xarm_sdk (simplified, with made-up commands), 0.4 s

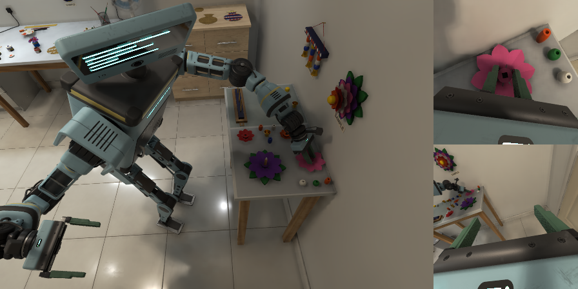R 202 -501 259, 89 31 -34, 29 -95 -9, 110. L 766 149 20, 58 -18 -79, -30 -95 0, 29. Base. Camera 606 -534 881, -24 58 -78, 94 33 -5
right.set_servo_cartesian([201.9, -501.0, 259.4, -165.0, -69.5, 2.9])
right.set_gripper_position(850)
left.set_servo_cartesian([766.5, 148.9, 20.4, -180.0, -37.4, -17.5])
left.set_gripper_position(225)
base.move(0.0, 0.0, 0.0)

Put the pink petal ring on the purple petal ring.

left.set_servo_cartesian([761.2, 146.6, 46.1, -180.2, -37.4, -17.1])
left.set_gripper_position(211)
base.move(-0.2, 0.2, 0.0)
